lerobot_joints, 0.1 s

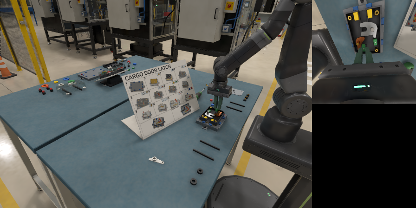R joints -22 23 117 3 46 -68, 346 56 70, -12 0 -99, 99 -5 -12, 9. Torso joints 487. Base. Camera 141 887 553, 51 -69 -52, -80 -60 2
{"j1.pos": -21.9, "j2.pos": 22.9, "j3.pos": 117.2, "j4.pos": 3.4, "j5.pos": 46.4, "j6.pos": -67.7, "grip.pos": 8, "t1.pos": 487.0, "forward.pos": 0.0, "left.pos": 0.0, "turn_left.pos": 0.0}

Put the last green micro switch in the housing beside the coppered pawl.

{"j1.pos": -21.7, "j2.pos": 22.9, "j3.pos": 117.3, "j4.pos": 3.3, "j5.pos": 46.4, "j6.pos": -68.6, "grip.pos": 0, "t1.pos": 487.0, "forward.pos": 0.1, "left.pos": -0.1, "turn_left.pos": 0.0}
